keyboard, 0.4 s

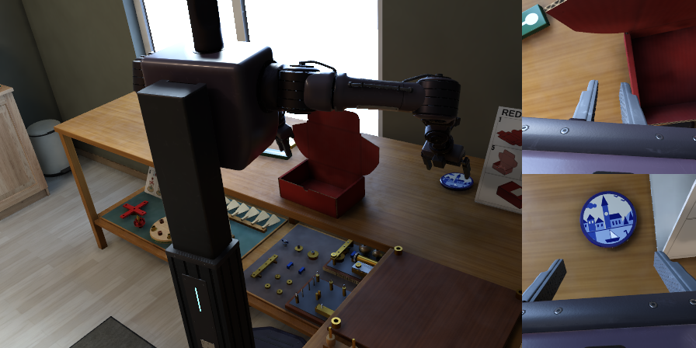R 488 848 1388, 30 88 36, 77 0 -64, 110. L -13 804 1557, 16 96 24, 52 13 -84, 26. Base. Camera 1723, -6 49 87, 99 12 0

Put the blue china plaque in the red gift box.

R> d1 f1 w2 L> f1 w2
